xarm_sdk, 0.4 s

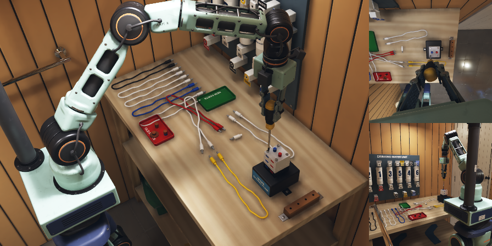R 577 -181 1161, 0 0 -100, 25 -97 0, 28. Base. Camera -26 -881 2037, 30 65 -70, 86 -50 -9
arm.set_servo_cartesian([576.6, -180.5, 1161.4, -179.8, 0.1, 14.3])
arm.set_gripper_position(172)
base.move(0.0, 0.0, 0.0)

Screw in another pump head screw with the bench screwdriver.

arm.set_servo_cartesian([576.1, -180.0, 1165.2, -179.9, -0.4, 59.9])
arm.set_gripper_position(0)
base.move(-0.1, 0.0, 0.0)
